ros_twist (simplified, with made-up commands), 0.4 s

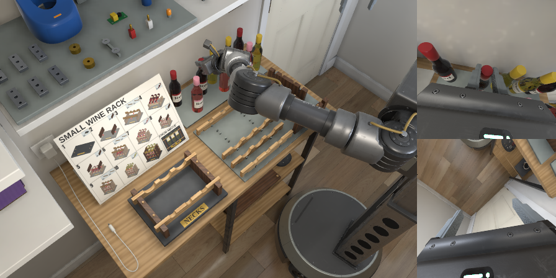R 431 -421 291, 0 0 -100, 68 74 0, 110. L 791 122 193, 80 -15 -58, -18 -98 1, 24. Base. Camera 134 903 1216, 34 -42 -84, -78 -62 0

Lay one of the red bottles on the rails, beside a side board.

right_twist: {linear: {x: 0.000, y: 0.000, z: 0.000}, angular: {x: 0.00, y: 0.00, z: 0.00}}
right_gripper: {position: 0.110}
left_twist: {linear: {x: 0.000, y: -0.002, z: 0.038}, angular: {x: 0.00, y: 0.00, z: 0.00}}
left_gripper: {position: 0.000}
cmd_vel: {linear: {x: 0.000, y: 0.000}, angular: {z: 0.000}}
